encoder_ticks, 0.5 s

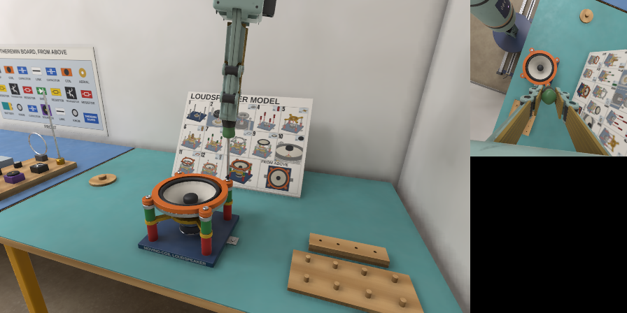R joints 37 23 101 5 60 -142, 594 -400 285, -1 10 -100, 98 21 1, 32. Torso joints 19. Camera 96 -565 375, 89 27 -36, 30 -95 2
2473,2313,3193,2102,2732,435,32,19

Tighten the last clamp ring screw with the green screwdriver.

2483,2290,3236,2130,2665,951,26,19
